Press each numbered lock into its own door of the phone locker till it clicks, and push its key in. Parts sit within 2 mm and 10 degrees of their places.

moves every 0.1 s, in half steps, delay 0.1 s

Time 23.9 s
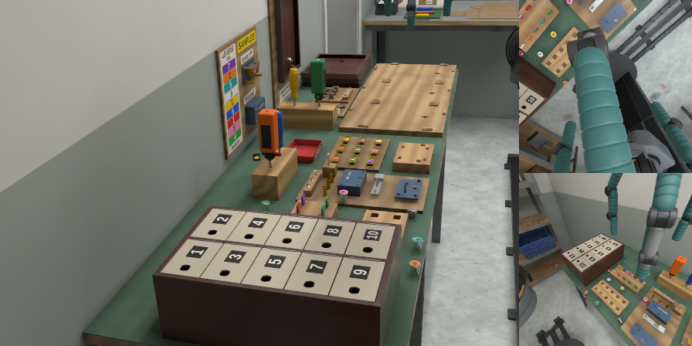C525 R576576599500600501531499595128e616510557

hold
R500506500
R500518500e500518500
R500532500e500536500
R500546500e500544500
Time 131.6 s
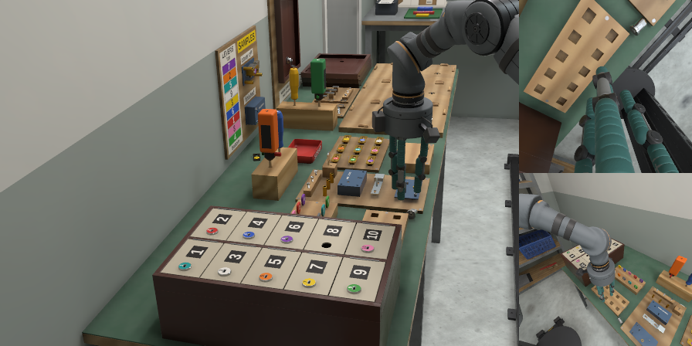C525 R571663576501600505540495592041e592566523

R540572590506476497500e505562566
R531580569504478500500e506564556
R516570540504484500500e503554532
R506552517504488500500e500536516
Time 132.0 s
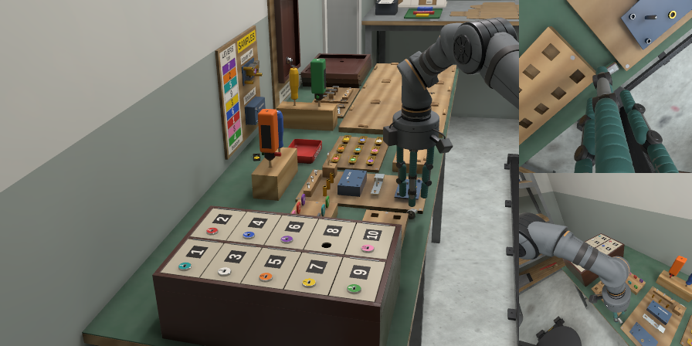C525 R578679591502600507525493597041e592579536

R500528502
hold
hold
hold
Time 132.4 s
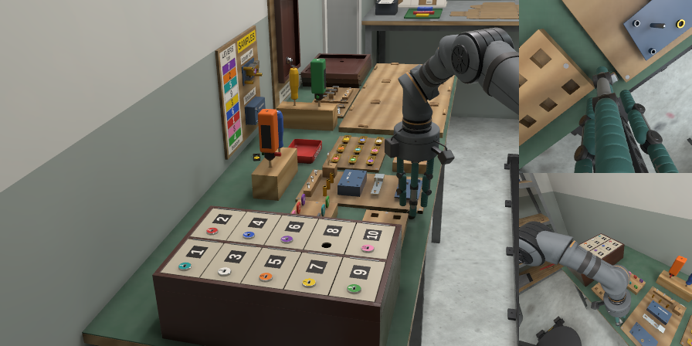C525 R578683592502600508522492597041e592581536

hold
hold
R500506498500504500500
R500512496500506500500
R500518498500504500500
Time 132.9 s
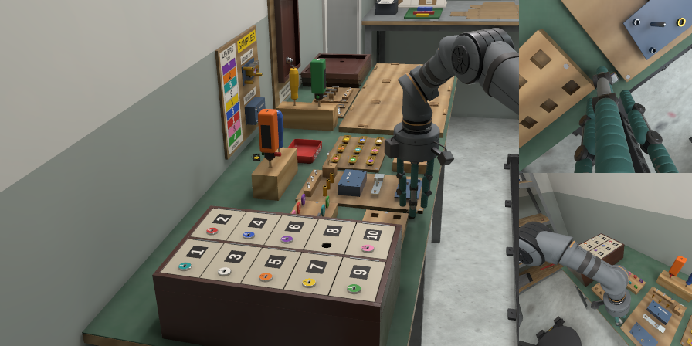C525 R578684591502600508524492597041e592581536

R500520500500502500500
R500518502
R500514502
R500510500
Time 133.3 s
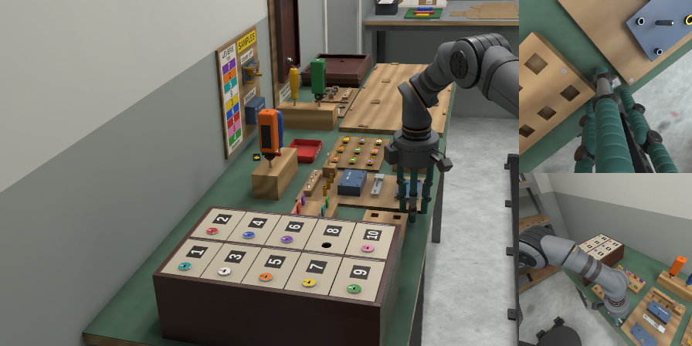C525 R578688591502600508525492596041e592584537

R500506500500500500479
hold
hold
hold
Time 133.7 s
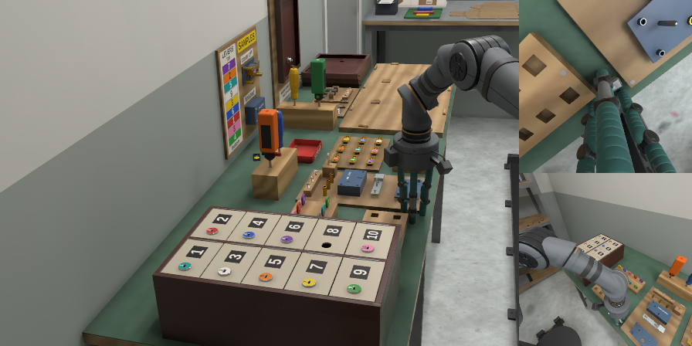C525 R578689591502600508525492596030e592585537

hold
hold
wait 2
R500486500500500500507
R498466496496500500500
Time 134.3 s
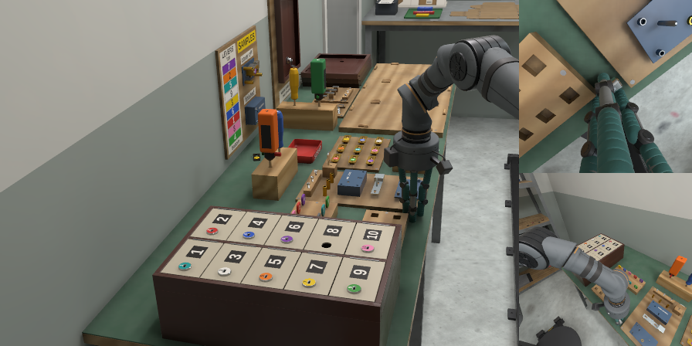C525 R578688591502600508525492596023e592584537

R490434483481498506500
R477408468465498512500
R456404444456498517500e492458539
R437416422450496517500e484474534
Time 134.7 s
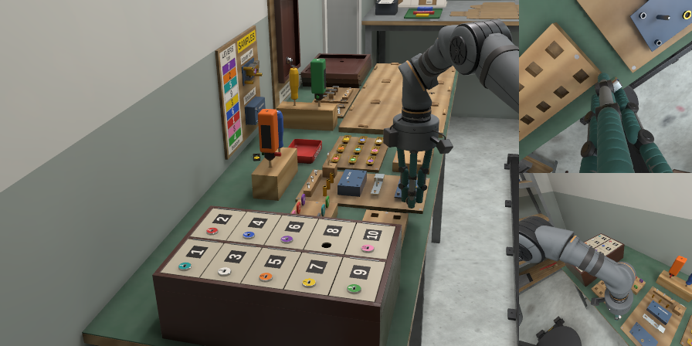C525 R575672586496600492524509597023e591574541

R428430407450496517500
R421444402450496517500
R419454398448496518500
R419458396448496518500
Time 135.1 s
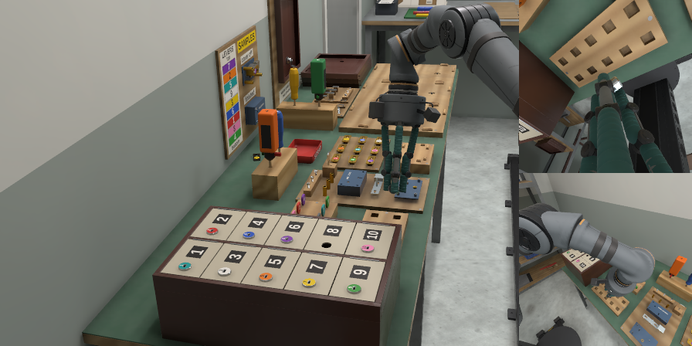C525 R559658566485589457518545587023e586572547

R418462394447496516500
R416464394449498515500e461536514
R416468394449498515500
R419472396449498515500
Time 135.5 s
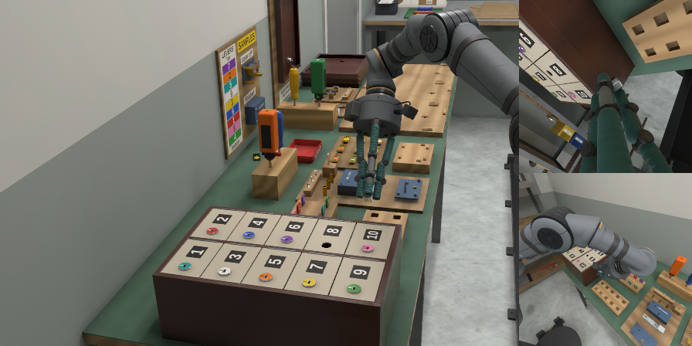C525 R543651547478568430511573568023e580575550

R426484405453498515500
R437498420459498512500
R460510450473500509500
R482516480487502505500
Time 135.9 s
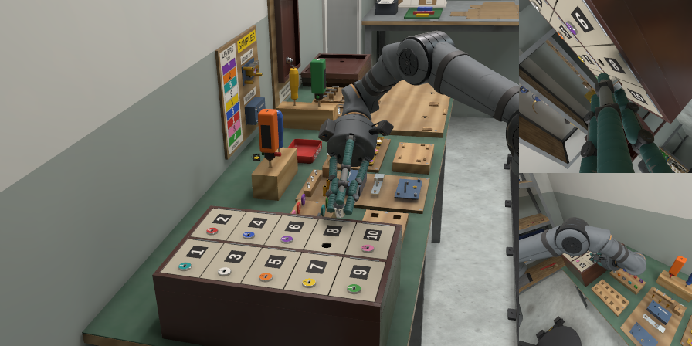C525 R527648526475538411501592539023e570586550

R495510494494502503500
hold
hold
R500502500
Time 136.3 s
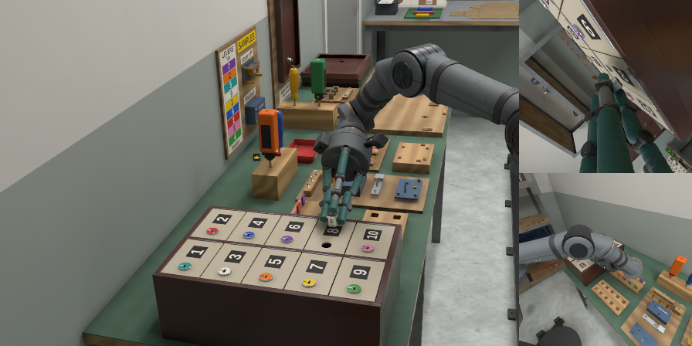C525 R524650524473532409498594533023e568590551

R500504500
R500506500
R500506500
R500506500
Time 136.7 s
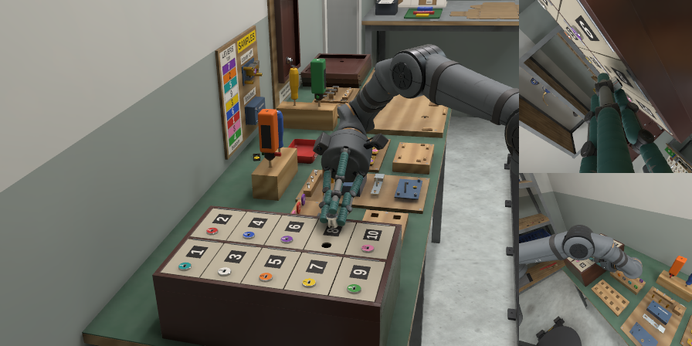C525 R524651524474532409498594533023e568591551

R500506500
R500506500
R500506500
R500508500
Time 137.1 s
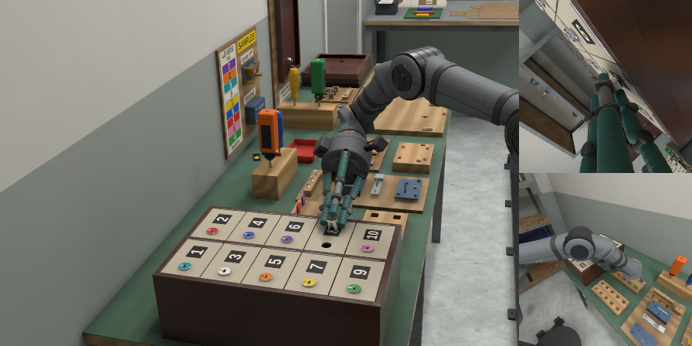C525 R524652524474532409498594533023e568592552

R500508500
R500500500
hold
hold
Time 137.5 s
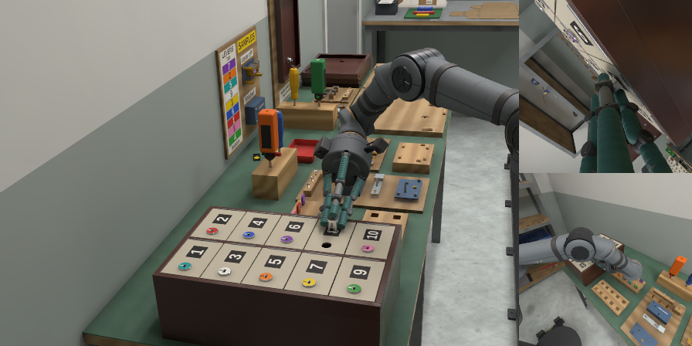C525 R524652524473532409498594533023e568592552

hold
hold
hold
R500500500500500500510
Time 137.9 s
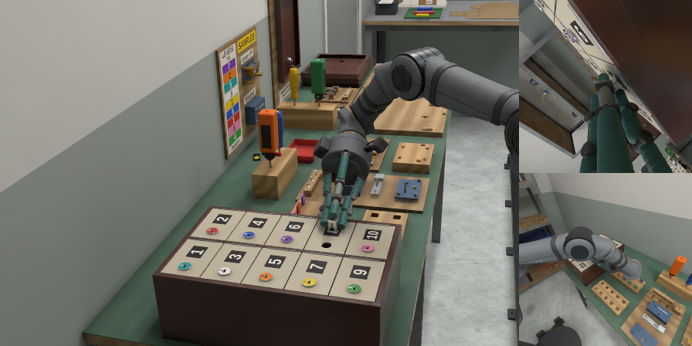C525 R524652524474532409498594533023e568592552

R500498500500500500509
hold
hold
hold
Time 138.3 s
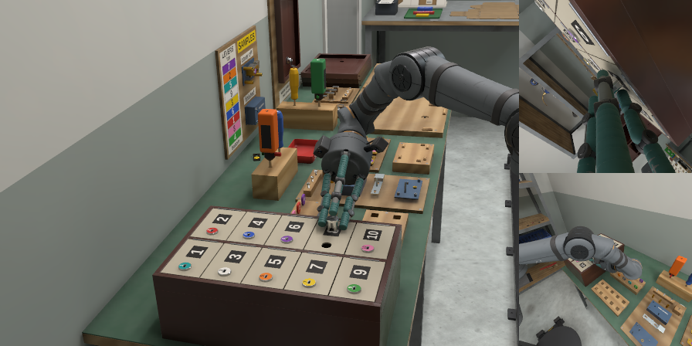C525 R524652524474532409499594533032e568592552

R500498500
R500494500500500500506
R500492500
R500494500
hold
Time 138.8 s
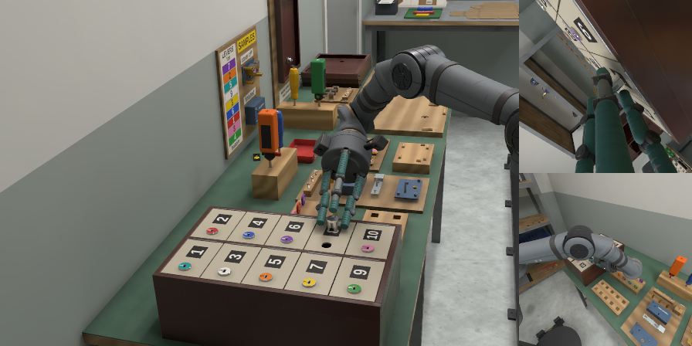C525 R524651524473532409498594533038e568591551

hold
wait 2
R500486500
R500474500502500498500
R500474500519500494500
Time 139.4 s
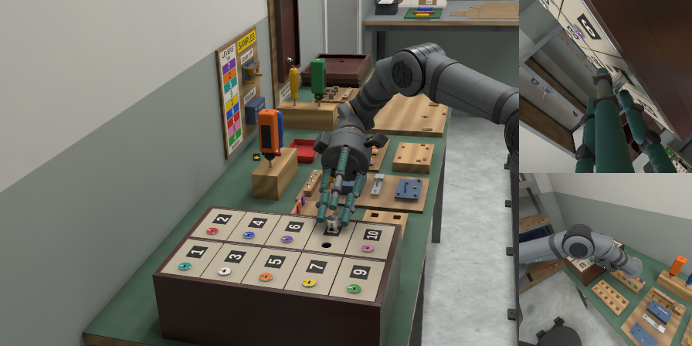C525 R524649524473532409499594534038e568590551

R500480498539500488500
R499484494550500483500
R499490492556500480497
R497494494560500480500
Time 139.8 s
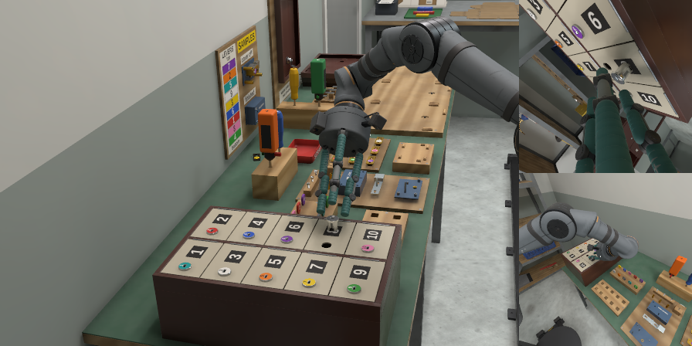C525 R524645523479565427510576564037e570571534

R497494494560502481500e510442386
R497494492560502481500
R499496492560502481500
R500504496558502482500
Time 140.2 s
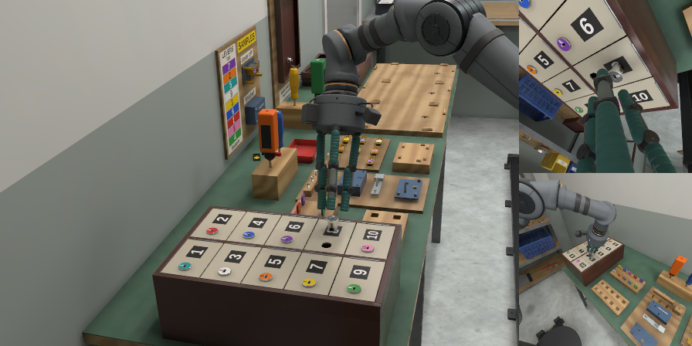C525 R524643522488590458518543588035e572562515

R500512498556502482500
R500512500547502485500
R500510502533502490500
R500506504518500496500
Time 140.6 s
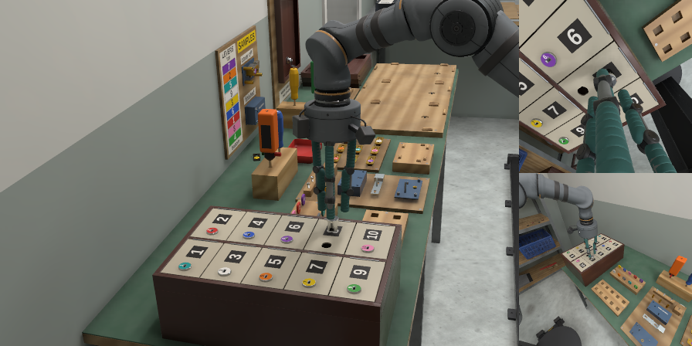C525 R524645522499600497523503597035e572556493

R500502502506500497500
hold
hold
R500514502
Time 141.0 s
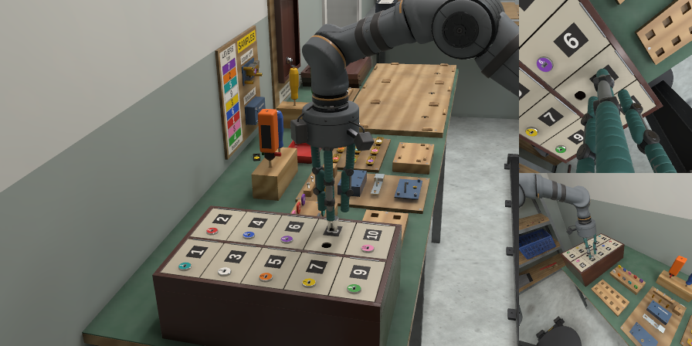C525 R524645522500600500523500597035e572557492

R500524504
R500522504
R498514502500500500465
R500508500
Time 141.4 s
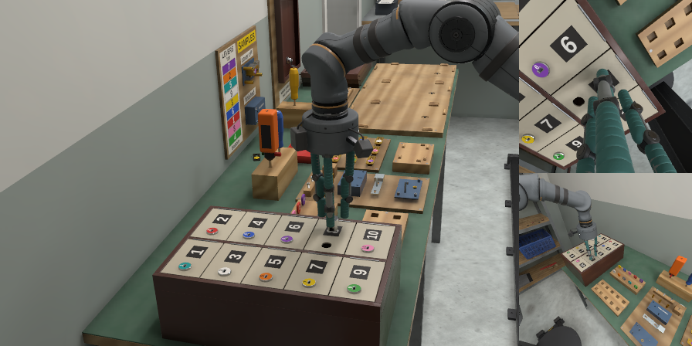C525 R524649523500600500523500597035e571558493

hold
hold
hold
hold
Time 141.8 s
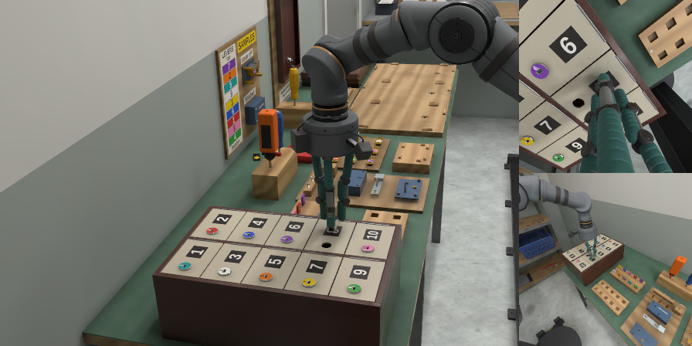C525 R524650523500600500523500597022e571559493

hold
hold
hold
hold
R500492500500494502500
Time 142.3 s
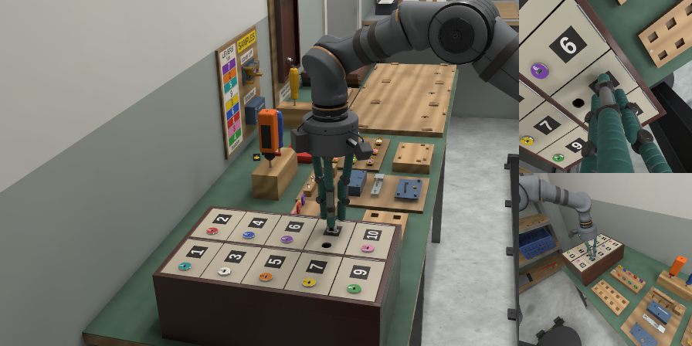C525 R524650523500600500523500597022e571559493

R500484498500484502500
R499482492500464500500
R495486487500446498500
R494490483500440500500
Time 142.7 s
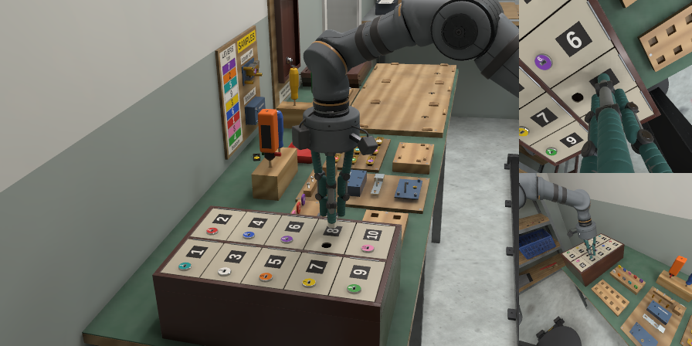C525 R523647522500600500503500600022e571556492

R494492481500440500500e501498488
R496492480500438500500
R494494481500438500500
R492496481500440500500
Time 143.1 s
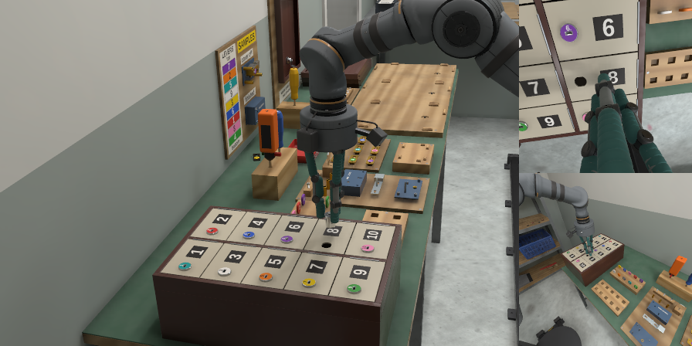C525 R522645518500600500457500590022e571555490

R494496481500440500500
R496496480500438500500
R496500480500438500500
R494506483500440500500
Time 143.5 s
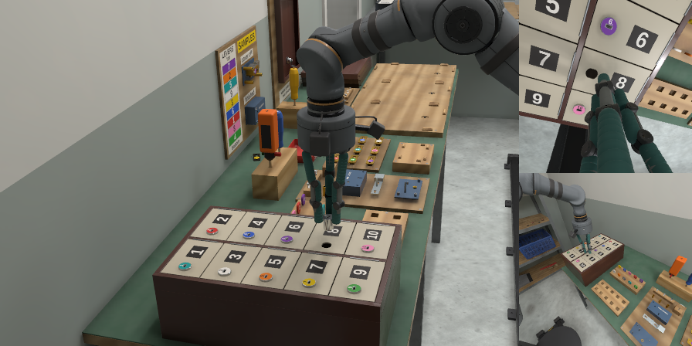C525 R521645514500600500425500566022e571554488

R495510487498444500500
R497512492498456500500
R500510496500468500500e500508496
R500504498500482502500
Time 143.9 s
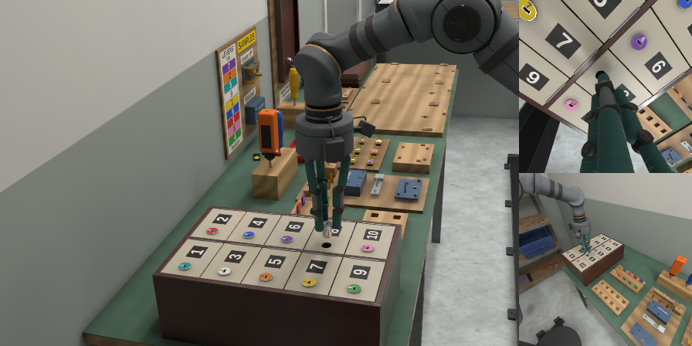C525 R520647511500600499404501528022e570554487

hold
hold
hold
R500510496
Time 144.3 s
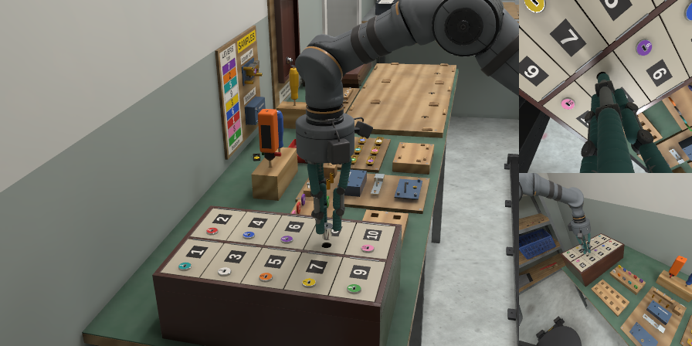C525 R520647511500600500403500523022e570554487

R497518492
R497524492
R498528498502502500500
R500526500
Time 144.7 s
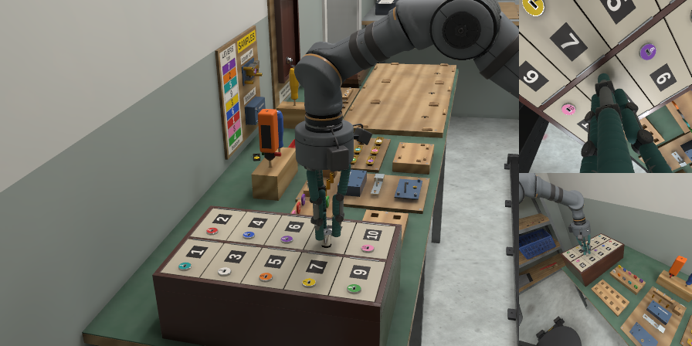C525 R519651509500600500403500523022e569556487

R500522500500500500500
R502512500
hold
hold
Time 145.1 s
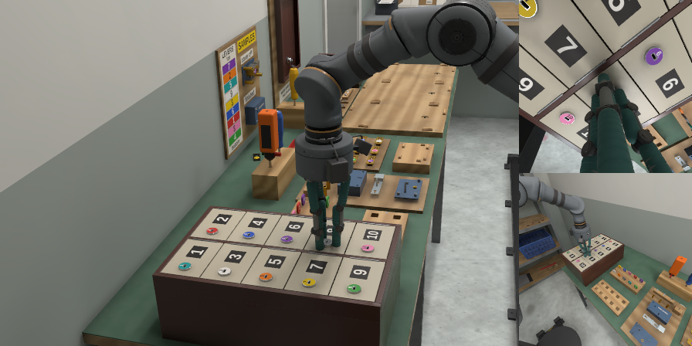C525 R519655509500600500403500523022e568557487

R500502500500500500510
R500502500500500500509
hold
hold
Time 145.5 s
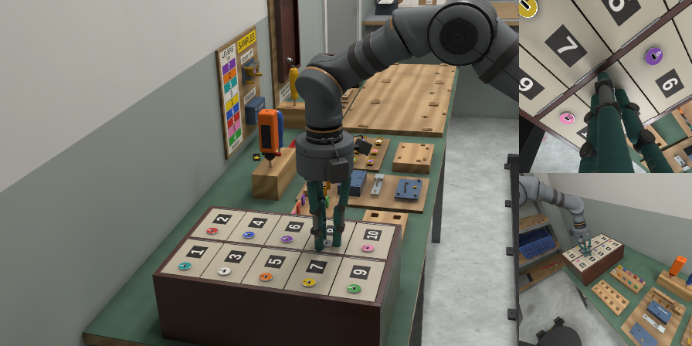C525 R519655509500600500403500523030e569557487

R500502500
R500494500
R500488500500500500490
R500488500500500500478
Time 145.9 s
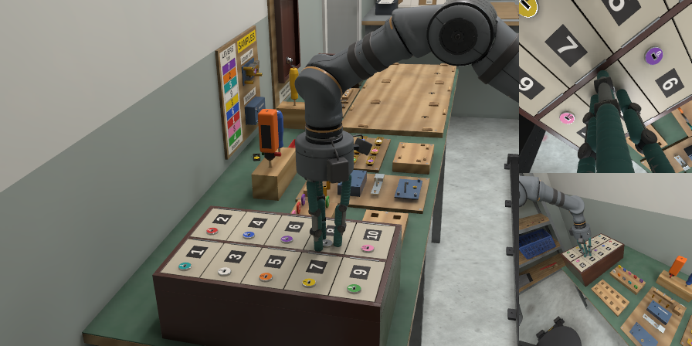C525 R519654509500600500403500524030e569557487

hold
hold
hold
hold
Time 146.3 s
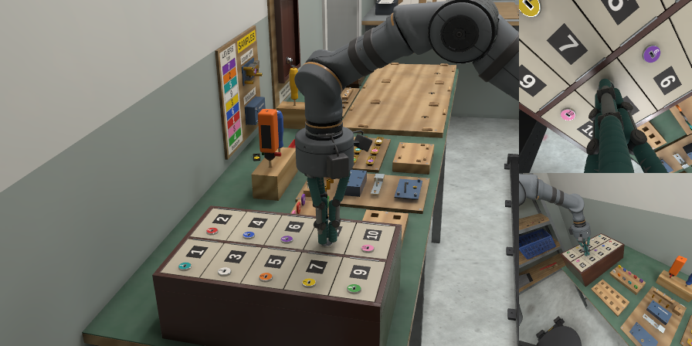C525 R519653509500600500403500524007e569556487

R500502500
R500508500
R500514498
R500518500
R500522500
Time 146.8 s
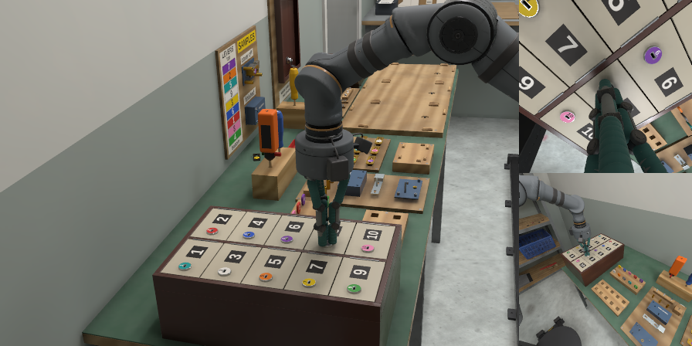C525 R519654509500600500403500524007e569557487

R500528500
R500530500
R500532500
hold
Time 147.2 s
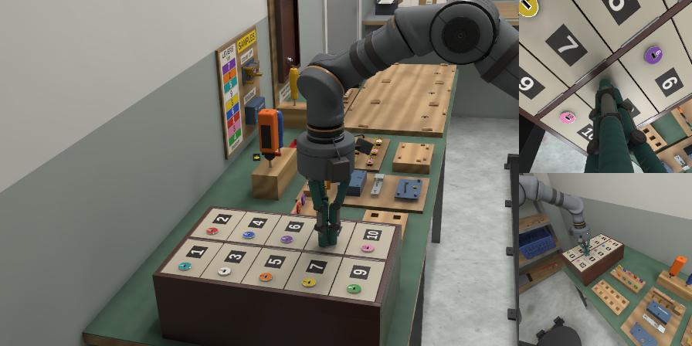C525 R520654509499600501403499524007e568557487

hold
R500518500
R500502502498502496500
R500486516500516498500
R502472534500534500515
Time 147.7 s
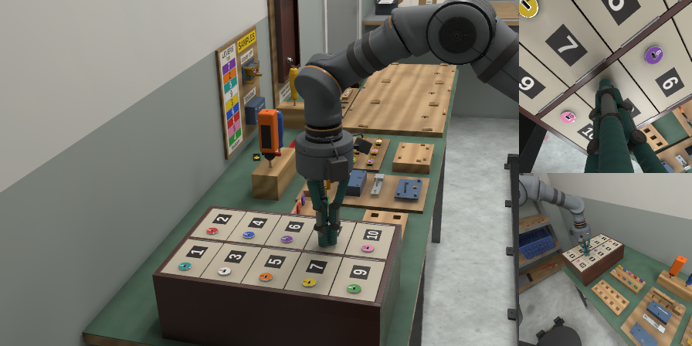C525 R519653511501600500404500528007e568557487

R508476557500550500500
R508492576500560500500e498512542
R507506582500564500500
R507510582500564500500
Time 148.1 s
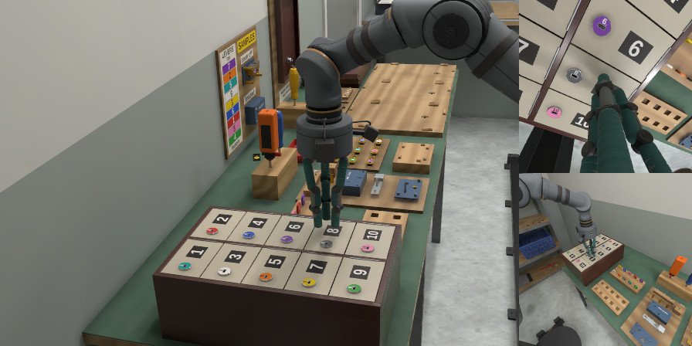C525 R521651525500600500425500566022e568558496

R509512582500564500500
R509512582500564500500
R506514580500564500500
R506516580500564500500
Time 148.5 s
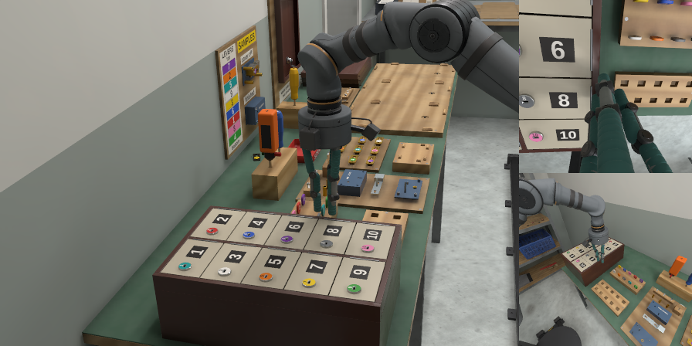C525 R523653541500600499459501591022e567561505

R508516580502564500500
R506516580502564500500e495532551
R506516580500564502500e498534555
R508518580500564502500e498534557
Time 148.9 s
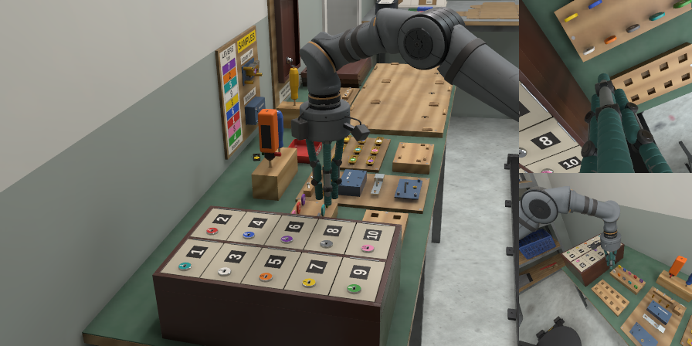C525 R525657561500600499514500599022e565569521

R508518580500564500500e496532559
R506518580502564500500e494534559
R506518580502564500500e496536559
R508520580500564502500e500542560
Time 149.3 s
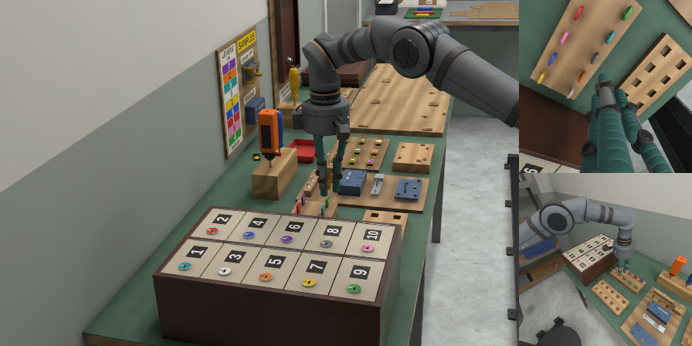C525 R527661578501600500559500581022e563577534

R508524580500564502500e501540564
R506528578502564502500e499542562
R506534572502564500500
R505536562500558502500
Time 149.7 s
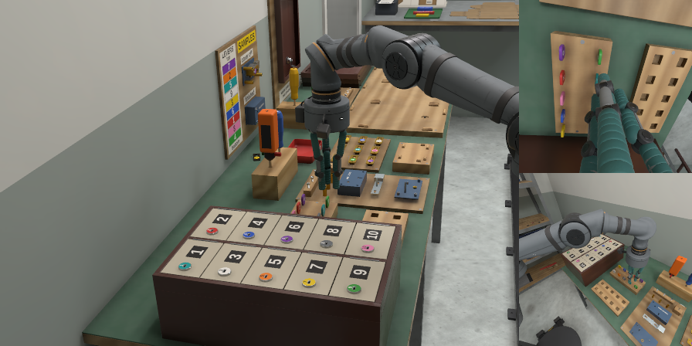C525 R528666593500600500587500549022e563584545

R504534542500544502500
R500526522502528502500
R499514506502512502500
R498504498
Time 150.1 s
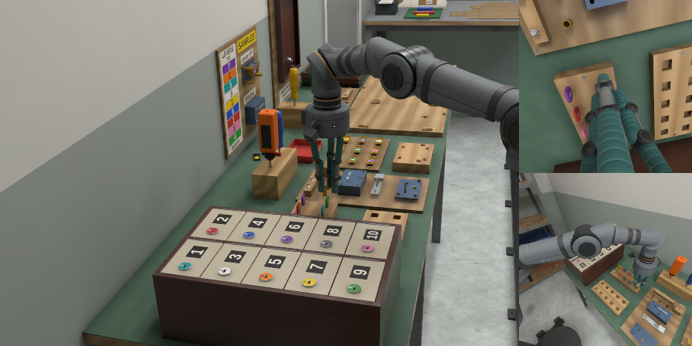C525 R529673601500600500598500521022e564592554

R500500498500500500500
R500500500
hold
R500502500
